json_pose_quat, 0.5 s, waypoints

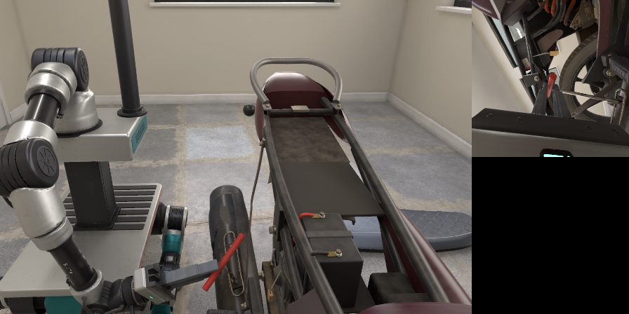R 351 392 565, -7 96 27, -49 20 -85, 14. Camera 988 416 1145, -90 3 -43, 4 100 0
{"arm": {"position": [0.351, 0.392, 0.565], "rotation": [0.765, -0.591, 0.128, 0.224], "gripper": 0.014}}

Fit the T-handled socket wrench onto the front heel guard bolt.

{"arm": {"position": [0.305, 0.400, 0.589], "rotation": [0.762, -0.633, 0.028, 0.134], "gripper": 0.000}}
